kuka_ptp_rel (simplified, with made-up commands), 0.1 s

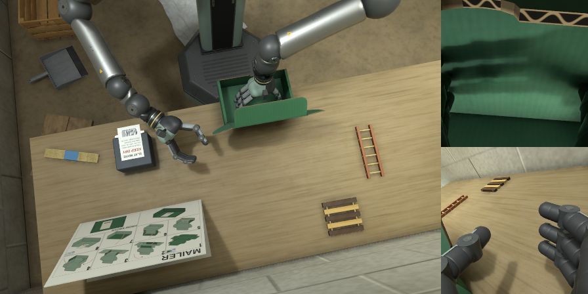R joints 14 56 -30 100 -16 12 160, 640 -226 983, 71 68 -18, 61 -72 -32, 50, tips 0 -35 145, 23 33 147, 0 33 146, -23 33 147. L joints 95 13 -116 105 -63 -13 89, 486 20 878, 20 -4 -98, 3 100 -3, 126, tips 0 78 144, 23 -77 145, 0 -74 147, -23 -74 147. Torso joints 771. Base. Camera 846 -193 2009, -19 4 -98, 19 98 0

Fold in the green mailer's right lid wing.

R: PTP_REL {A1 -0.27, A2 -0.23, A3 -0.60, A4 1.37, A5 0.89, A6 -1.28, A7 0.08}
L: PTP_REL {A1 -0.04, A2 -0.01, A3 -0.02, A4 -0.05, A5 0.04, A6 -0.02, A7 -0.04}
L: GRIP(119.2)
